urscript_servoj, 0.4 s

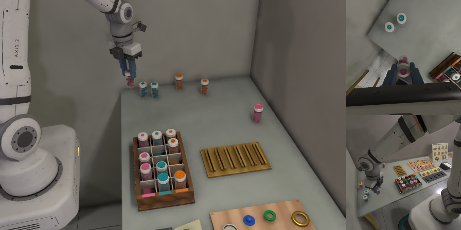R joints -47 19 114 0 46 6, 375 339 165, 1 1 -100, 65 -76 0, 30. Torso joints 464. Base. Camera 347 -622 704, 14 78 -61, 97 -22 -5
servoj([-0.8220, 0.3252, 1.9964, 0.0002, 0.8086, 0.1110])
rq_move(185)
set_torso([0.464])
set_base([0.000, 0.000, 0.0000])

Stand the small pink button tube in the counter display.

servoj([-0.6336, 0.1561, 2.1966, -0.0026, 0.7825, -0.0746])
rq_move(197)
